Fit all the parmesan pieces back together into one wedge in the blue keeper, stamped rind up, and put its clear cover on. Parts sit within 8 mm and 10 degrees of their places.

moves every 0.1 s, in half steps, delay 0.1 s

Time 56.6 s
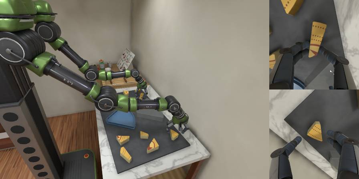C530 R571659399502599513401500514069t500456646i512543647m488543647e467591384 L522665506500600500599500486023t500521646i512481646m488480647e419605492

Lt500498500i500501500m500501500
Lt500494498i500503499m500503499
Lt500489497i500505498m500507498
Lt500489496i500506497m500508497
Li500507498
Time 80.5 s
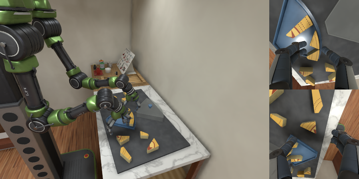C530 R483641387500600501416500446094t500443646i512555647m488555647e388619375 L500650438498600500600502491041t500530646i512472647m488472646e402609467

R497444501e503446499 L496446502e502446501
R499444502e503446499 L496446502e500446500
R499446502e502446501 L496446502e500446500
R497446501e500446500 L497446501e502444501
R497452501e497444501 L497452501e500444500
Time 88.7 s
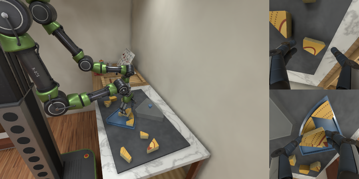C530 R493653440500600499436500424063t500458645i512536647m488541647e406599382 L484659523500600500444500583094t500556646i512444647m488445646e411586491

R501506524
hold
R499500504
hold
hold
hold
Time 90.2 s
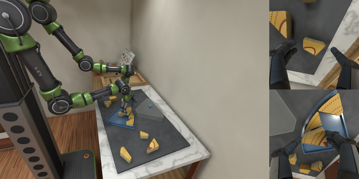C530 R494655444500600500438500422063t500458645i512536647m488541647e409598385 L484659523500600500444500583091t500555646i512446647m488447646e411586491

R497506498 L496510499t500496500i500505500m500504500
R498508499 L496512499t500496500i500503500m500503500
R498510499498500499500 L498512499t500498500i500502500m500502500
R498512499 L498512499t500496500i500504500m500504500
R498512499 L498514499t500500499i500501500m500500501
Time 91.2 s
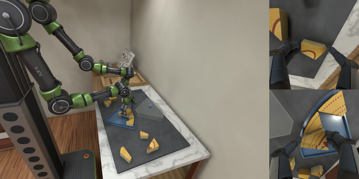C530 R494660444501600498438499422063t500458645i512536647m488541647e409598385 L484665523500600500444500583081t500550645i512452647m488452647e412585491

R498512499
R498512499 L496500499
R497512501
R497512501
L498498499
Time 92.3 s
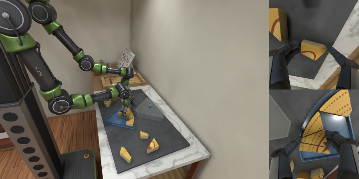C530 R494663444501600498438499422063t500458645i512536647m488541647e410598385 L484665523500600500444500583077t500548645i512453647m488453647e412585491

Rt500498500i500502500m500502500 Lt500495500i500505500m500505500
Rt500497500i500503500m500503500 Lt500495500i500505500m500505500
Rt500496500i500504500m500504500 Lt500500501i500505500m500501500
R498496499t500496500i500508500m500504500 Lt500496500i500502500m500502500
R499488497t500498500m500502500 Lt500492500i500504500m500505500
R507470483500492500500 Lt500488498i500507499m500508499
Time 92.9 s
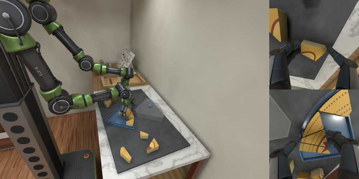C530 R494663444501600498438499422074t500453645i512542647m488546647e410598385 L484665523501600499445501583070t500544646i512458647m488457647e412585491

R519454464498480499500 Lt500489499
R538456432499462497500 Lt500489499i500509499m500509499
R554468399498446496500 L498496499
R566484378499434494500 L499482497
R571492370499428494500 L497466493502502501500
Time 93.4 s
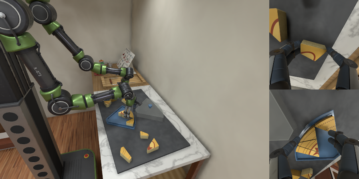C530 R500656432502600497456499410076t500453645i512545647m488546647e411598383 L484665523501600499445501583067t500542645i512458646m488457646e412585491

R572500368500426493500 L494448477502508501500
R574502369500426493500 L489436455500518500500
R572504368502424494500 L484440415500532500500
R572504368502424494500 L478452380500546500500
R571504370502426494500 L473468355500556500500
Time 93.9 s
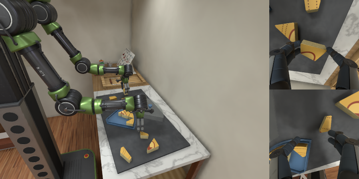C530 R516657405507600500507499400076t500453645i512545647m488546647e424595379 L482655514500600500455500589067t500542645i512458646m488457646e406589488

R567506376502428494500 L471478347500560500500
R560506391503436495500 L472484343500564500500
R550508406503444495500 L471488344500566500500
R538506427502456497500 L470492349498564499500
R528504447501466498500 L472496357498562499500
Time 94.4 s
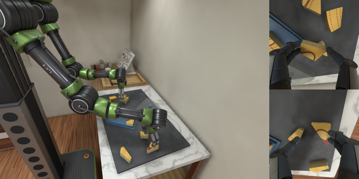C530 R529659382510599506550500414076t500453645i512545647m488546647e446585372 L477651483500600501497499600067t500542645i512458646m488457646e392595478

R515502467501478498500 L474504373497554501500
R508500481498486499500 L479510390499548502500
R503498492498494499500 L482512414498538499500
L487512436498528499500
R497498501 L490510460498518499500
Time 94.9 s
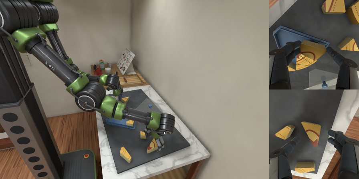C530 R532660376510599508562500421076t500453645i512545647m488546647e455578368 L473653459500600500532500595067t500542645i512458646m488457646e386596472

R497498501 L494506477
hold
hold
hold
hold
hold
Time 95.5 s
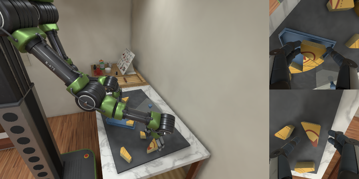C530 R532660376510599508561500421076t500453645i512545647m488546647e456577368 L472654455500600500537500593067t500542645i512458646m488457646e385597472

hold
R496496502 L496498502
R495496504
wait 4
R497500501t500509500i500492500m500492500 L498500503
R497504501501500498500t500512500i500488500m500488500 L499502504
R497508501t500512500m500488500 L501504506
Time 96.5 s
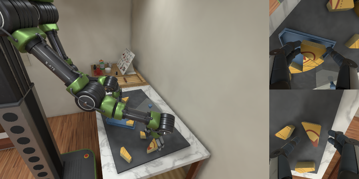C530 R532660376510599508561500421074t500454645i512545647m488545647e455578368 L472654455500600500537500593067t500542645i512458646m488457646e385597472

R497510501t500502500i500499500m500499500 L501506503
R497510501t500506499i500496499m500496499 L499510502
R496512502t500501500i500499500m500499500 L497512501
R496512502t500505499i500495499m500495499 L497512501
R497510501t500501500i500497500m500497500 L497512501
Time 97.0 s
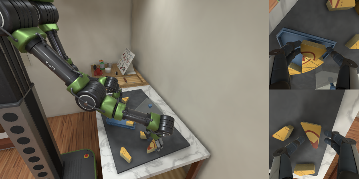C530 R532662376510599508561500421052t500466645i512535646m488535646e456577368 L473656455500600500537500593067t500542645i512458646m488457646e385596472

R497510501t500503500m500498500 L497512501
R497510501t500506500i500495500m500496500 L497512501
R496510502t500501500i500499500m500499500 L499512502
Rt500498500i500501500 L499512502
L497512501
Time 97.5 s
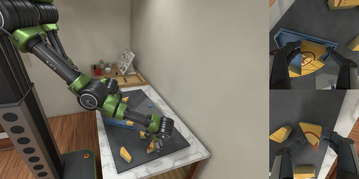C530 R532665376510599508561500421043t500470645i512530646m488531646e458575368 L473659455500600500537500593067t500542645i512458646m488457646e385596472

L496512502500498500500
L497512501
L497512501
L497512501
L497512501
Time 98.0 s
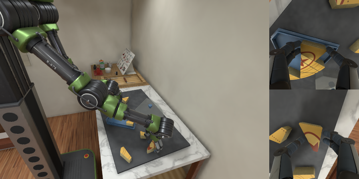C530 R532666376510599508561500421047t500467645i512532646m488531646e458575368 L473662455500600500537500593067t500542645i512458646m488457646e386596471

L499510502
hold
L496504502
hold
R497498501
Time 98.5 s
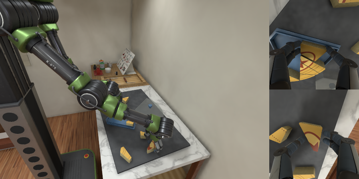C530 R532665376510599508561500421047t500467645i512532646m488531646e458575368 L473663455500600500537500593067t500542645i512458646m488457646e386596471

hold
Rt500503500i500496500m500496500 Lt500492499i500506500m500507500
R497500501t500504500i500495500 L496502502t500497500i500502500m500502500
R497502501 Lt500501500i500499500m500499500
Rt500504500i500495500m500496500 Lt500502500i500498500m500498500
Rt500504500i500495500m500496500 Lt500503500i500497500m500497500
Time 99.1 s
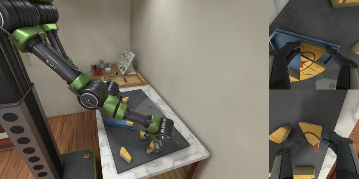C530 R532666376510599508561500421040t500470645i512528646m488528646e458575367 L473663455500600500537500593070t500544645i512457646m488456646e386596471

Rm500496500 Lt500504500i500496500m500496500
Rt500499500i500501500m500496500 L497498501t500505500i500496500m500496500
Ri500501500m500496501 L497494501m500498500
Rm500496501 L498488503501498498500
Rm500496500 L495472508498484492500
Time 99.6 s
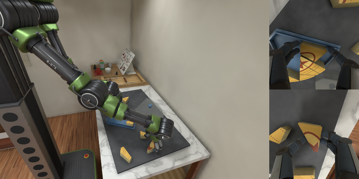C530 R532666376510599508561500421036t500471645i512527647m488522647e459575367 L472663455500600500537500593079t500549645i512453646m488452646e386596471

Rm500494500 L492458516495464482500
Rt500499501m500494500 L486458529489434473500
Rt500502500i500498499m500498499 L479468539482408469500
Rt500507499i500495499m500497498 L478478545476390467500
Rt500508498i500495499 L477484550472384467500
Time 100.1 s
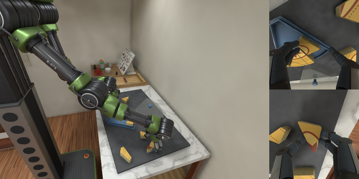C530 R532666376510599508561500421035t500470646i512526646m488518647e459575367 L471657460516599496499504600080t500549645i512452646m488452646e381598474

Ri500495499m500496498 L479486551466382468500
Rt500507498i500494499m500494498 L479488551462384467500
Rt500508498i500493498m500493498 L477488550458384470500
R497494501t500509498i500492498m500492498 L477488550453384474500
R497482501500498500500 L479488551448386480500
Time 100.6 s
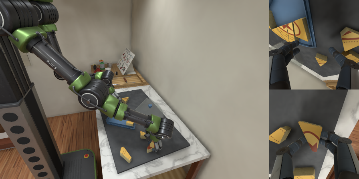C530 R532666376510599508561500421031t500473645i512525646m488518646e459575367 L468654469542591495431535563080t500549645i512452646m488452646e372599479

R496466502499496497500 L478490552445386485500
R490450508499484487500t500510498 L479496551444386494500
R480440516498470474500i500492498 L479500551445386504500
R466442526494446455500t500511497i500491498m500491497 L480506549446386513500
R454450537489426440500t500513496i500489497m500490496 L483508548449388519500
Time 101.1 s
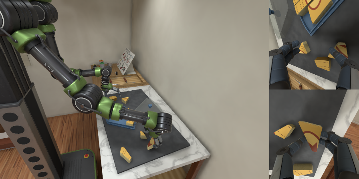C530 R531659377518598509569494428031t500473645i512524646m488518646e451581369 L464653480550587500415549479080t500549645i512452646m488452646e365600481

R446462549481406437500 L484510547452388526500
R443470554471392445500m500489497 L485510548454388530500
R441476557462384456500 L485512548457384532500
R439480560455380466500 L485512548464384533500
R440480561449380476500 L485512545469384532500
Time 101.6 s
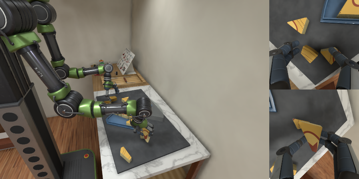C530 R521652387545588517589455492030t500474645i512524646m488518646e427594375 L461656489530595504456517412080t500549645i512452646m488452646e367600482

R439482563446380484500 L484512542475388531500
R440484561444380494500 L486510536480398527500
R440490561443380503500 L486508532484412525500
R444496559445380511500 L491506525488430521500
R447500559446380520500 L492504519493448517500
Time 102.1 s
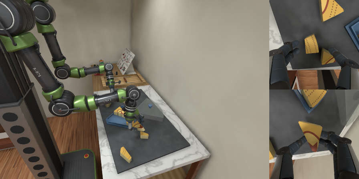C530 R510649400536591519555463575030t500474645i512524646m488518647e416597380 L458658498508600501525499403080t500549645i512452646m488452646e368600483

R447504559450378525500 L497504512497466512500
R447504559454378527500 L497502508500480507500
R445504557459376526500 L498500503499490504500
R445504557464376526500
R445504557469374525500
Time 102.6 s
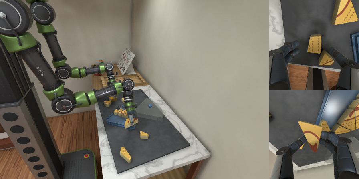C530 R499650412508600505478497597030t500474645i512524646m488518647e414597385 L458659500500600500544500410080t500549645i512452646m488452646e369600484

R447506556475372524500
R448508554480374520500
R449510552486378515500
R452512547492390509500
R456512541497404505500
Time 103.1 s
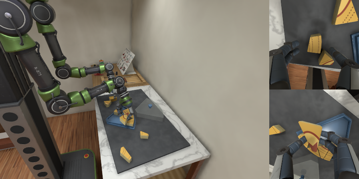C530 R488652424496599489410501544030t500474645i512524646m488518647e407599385 L458659500500600500545500411080t500549645i512452646m488452646e369600484

R465510532499424502500
R473508523500442500500
R483506515502460501500
R490504508502476501500
hold
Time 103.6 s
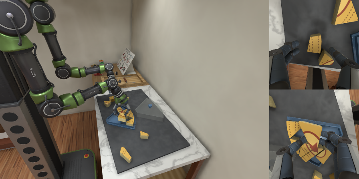C530 R482654430500599487400500499030t500474645i512524646m488518647e400600380 L457659500500600500545500411080t500549645i512452646m488452646e369600484

hold
R497498501501498498500
hold
hold
R498498499500500500500
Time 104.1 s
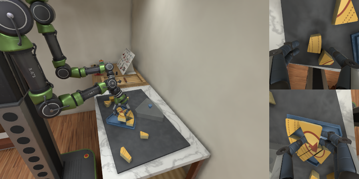C530 R482655430501599487400500495030t500474645i512524646m488518647e399600379 L458659500500600500545500411080t500549645i512452646m488452646e369600484

hold
hold
L498500496
hold
hold
L498498499
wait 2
R497498501500498500500 L498500499t500492500i500508500m500508500
R499500502498494499500 L499504497501498498500t500487500i500512500m500513500
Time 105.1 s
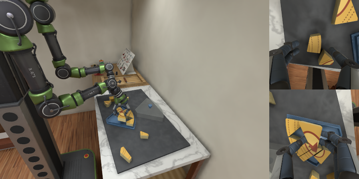C530 R482655430500599487400500495030t500474645i512524646m488518647e399600379 L458659500500600500545500410080t500549645i512452646m488452646e369600484

R498502503498492499500 L498508496t500487500i500512500m500513500
R499506502 L498510496t500497500i500503500m500503500
R497510501 L497512498t500498500i500502500m500502500
R498512499 L498512499t500497500i500502500m500502500
R498512499 L498512499t500490499i500507500m500507500
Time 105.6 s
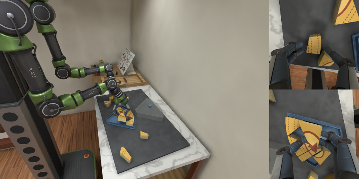C530 R482656430501599486400500492030t500474645i512524646m488518647e399600379 L458660499500600500545500411058t500538645i512463646m488463646e369600484

R498512499 L498512499t500498500i500501500m500501500
R498512499 L498512499t500494499i500506499m500506499
R498512499 L498512499t500503501i500499500m500499500
R498512499 L498510499
R498512499
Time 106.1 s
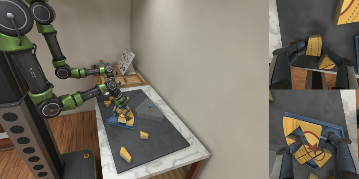C530 R482659430501599486400500492030t500474645i512524646m488518647e399600379 L458663499500600500545500411046t500532645i512468646m488468646e369600484

R498512499 Li500499500
R498512499
R498512499
R498512499
R498512499
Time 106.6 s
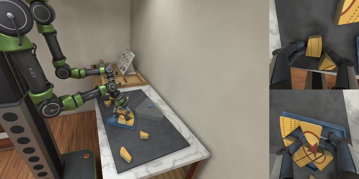C530 R482661430501599486400500492030t500474645i512524646m488518647e399600379 L458664499500600500545500411051t500535646i512466646m488466646e369600484

R498512499
R498510499
R498508499
hold
hold
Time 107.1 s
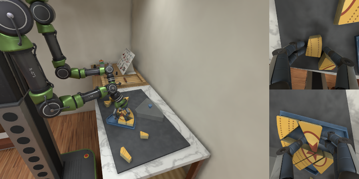C530 R482664430501599486400500492030t500474645i512524646m488518647e399600379 L458664499500600500545500411051t500535646i512466646m488466646e369600484

hold
Rt500507498i500494498m500494498 L498502499t500495499i500505500m500505500
R498500499t500501500i500499500m500499500 L498504499499500502500
Rt500499500i500501500m500501500 Lt500495500
Rt500498500i500503500m500503500 Lt500496500i500505500m500505500
Rt500497500i500504500m500504500 L498500499t500496500i500505500m500505500
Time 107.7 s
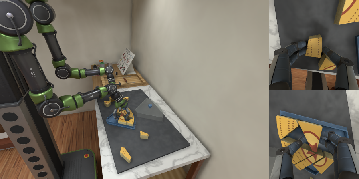C530 R482664430501599486400500492033t500472645i512525646m488519647e399600380 L457665499500600500545500411043t500530645i512470646m488470646e369600484

R497498498t500493500i500507500m500511500 Lt500501500m500499500
R497494498t500492500m500513500 Li500505500m500499500
R499488497500502500500t500496501 Li500505500
R509468489502518501500 Lt500498500i500501500m500502500
R524450478503538499500 Lt500493499i500502499m500505499
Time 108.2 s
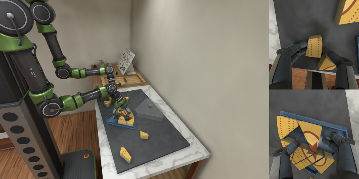C530 R482663430501599486400500492050t500465645i512532646m488531647e399600379 L457665499499600500545500411041t500531645i512475647m488470647e370600484

R548450460506568499500 Lt500489498i500504499m500508499
R566464443506596499500 L498496499i500507498m500507498
R581480431507614497500 L498482499501500498500t500490497i500508498m500508498
R586490427507622497500 L499466497501506496500m500509498
R588496424506624494500 L503448492504522486500i500508498
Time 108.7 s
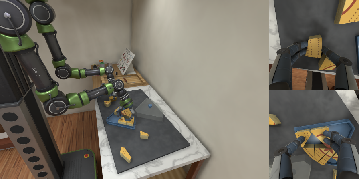C530 R491656422495599491408499539051t500465646i512533646m488534647e407599384 L457664499500600500545500411037t500528645i512475646m488472646e369600484

R587498423504626493500 L504438486508542474500t500491498
R584500424501622491500 L510440478515570467500
R582504427501616491500 L514450471519594464500
R573508433498604492500 L518464466526612467500
R565514442500590493500 L520476463531618468500
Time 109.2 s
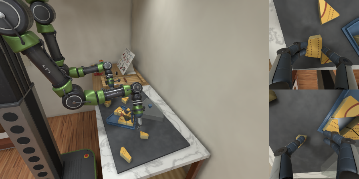C530 R509656407496600500471499596051t500465646i512533646m488534647e428593390 L459654496517598504513502401037t500528645i512475646m488472646e366600482

R550514454499570494500 L521484461537620469500
R536512467498552496500 L521490461541618470500
R522506478498534496500 L521494461546618473500
R512502486499522497500 L520496463551616476500
R504500493 L521496461555616481500
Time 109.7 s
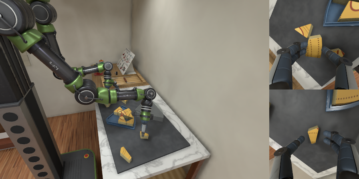C530 R520659398499600500519500598051t500465646i512533646m488534647e442586390 L465650489542591504440532427037t500528645i512475646m488472646e367600482

L523496462558614488500
L525498462560614496500
L525498462560614504500
L525498462560614511500
L525496462557616519500
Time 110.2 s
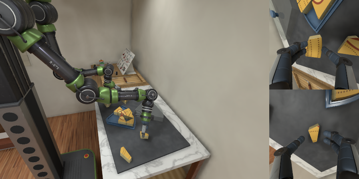C530 R521659397500600500524500597051t500465646i512533646m488534647e444585390 L470650481552586500415552509037t500528645i512475646m488472646e370600481

L527494463554616524500
L527494463551616529500
L526496464547616531500
L526496464541618532500
L526498464537620531500
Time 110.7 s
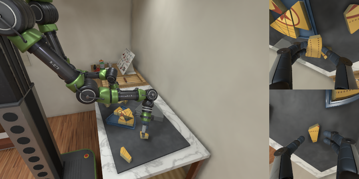C530 R521659397500600500524500597051t500465646i512533646m488534647e444585390 L476650473536593497450522584037t500528645i512475646m488472646e379598477

L526498464531622533500
L525504466526620529500
L524508468520614528500
L520514473515602524500
L518514476511590519500
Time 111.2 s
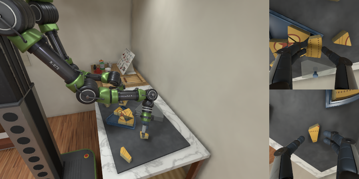C530 R521659397500600500524500597051t500465646i512533646m488534647e444585390 L481651466512599497529499596037t500528645i512475646m488472646e386597474

L515512481506572513500
L510510485503554509500
L504506491501534506500
L502502494501520503500
L499500497499510502500
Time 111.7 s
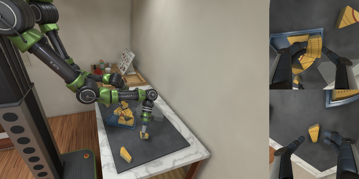C530 R521659397500600500524500597051t500465646i512533646m488534647e444585390 L484653462500600500571500570037t500528645i512475646m488472646e388596473

hold
hold
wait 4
L496498502
hold
hold
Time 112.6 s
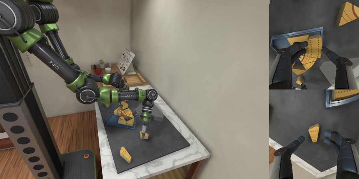C530 R521659397500600500524500597051t500465646i512533646m488534647e444585390 L484654462499600500574501567037t500528645i512475646m488472646e388596474

hold
Rt500505500i500497501m500496500
R496502502i500496501m500495500 L497500501500502500500
R497506505498500499500t500506500m500495500 L494502501
R497510505t500502500i500499500m500499500 L494506501498502499500
R498510503t500505499i500496499m500496499 L496508502
R497512501t500502500i500497500m500497500 L497508501
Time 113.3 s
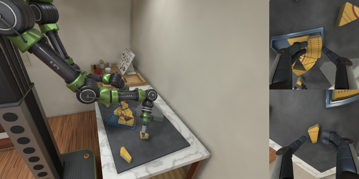C530 R521661398500600500524500597041t500471646i512529647m488529647e444585391 L484654462499600500575501567037t500528645i512475646m488472646e388596474

R497512501t500504499i500497499m500497499 L497510501
R497512501t500499500i500499500m500499500 L498510499
R498510499t500499500 L498510499
R497512501 L498510499
R497510501 L497510501
